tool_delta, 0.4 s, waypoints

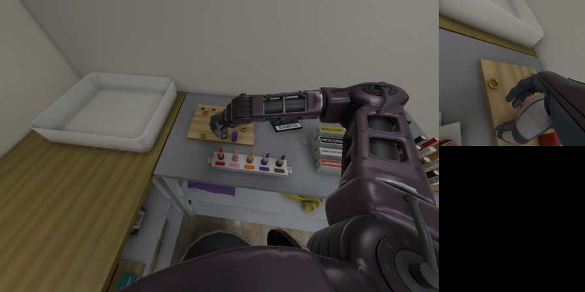R -3 455 384, 0 100 -1, -59 1 81, 36, tips 12 15 105, 20 64 105, 5 63 105, -8 34 55, -18 33 50. Head -14 54. Camera 528, 0 81 58, 100 0 0

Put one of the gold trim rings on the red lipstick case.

R536567530499500508499t500499499i500500500m500501500r500500500l500500500
